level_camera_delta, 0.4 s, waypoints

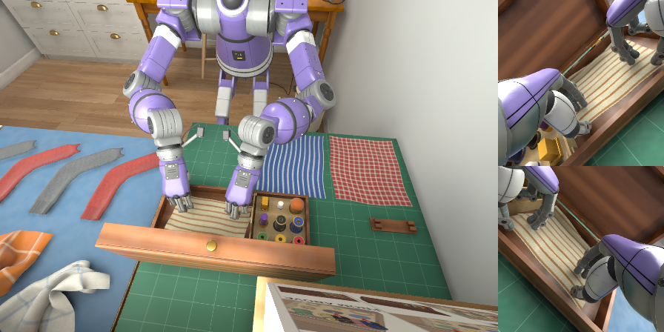R -176 587 308, 0 100 -4, 14 -4 -99, 22, tips 15 29 124, 24 65 126, 6 66 126, -10 40 66. L -33 587 290, -1 100 -3, 34 3 94, 26, tips 15 -27 124, 23 -67 125, 6 -67 125, -10 -40 66. Base. Camera 1379, 0 81 59, 100 0 0

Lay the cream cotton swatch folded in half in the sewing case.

R501509501500500500501t500500501i500500500m500500500r500500500 L500510500500500500501t500500500i500500500m500500500r500500500 B500500500
